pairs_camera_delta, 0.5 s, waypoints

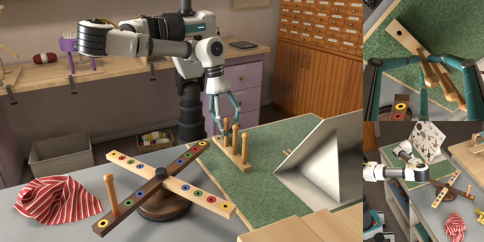R 160 38 1007, 22 94 25, 59 8 -81, 14, tips 0 -13 199, 12 7 199, -12 7 199. Base. Camera 588, -6 -89 -46

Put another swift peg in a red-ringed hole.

position x=-1 y=-6 z=-3 rotation rx=+0.5 ry=-0.1 rz=+0.1 grip=+1 thumb thumb_x=+0 thumb_y=+19 thumb_z=-8 index index_x=-26 index_y=-15 index_z=-13 middle middle_x=+26 middle_y=-15 middle_z=-13 | base forward=+0 left=+1 turn_left=+0.0
